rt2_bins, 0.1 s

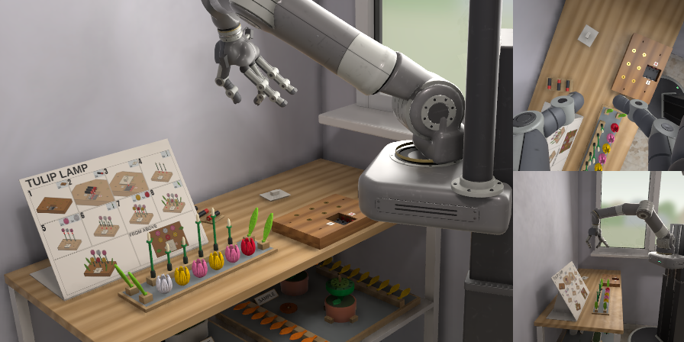R 586 -273 1170, -3 -31 -95, -100 10 0, 39, tips 0 -32 176, 30 123 159, 0 30 178, -30 123 159. Base. Camera -207 1398 1608, 40 -86 -33, -91 -40 -6

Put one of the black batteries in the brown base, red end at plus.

0 128 128 128 128 128 128 188 128 128 128 128 128 128 128 128 128 128 128 128 141 128 124
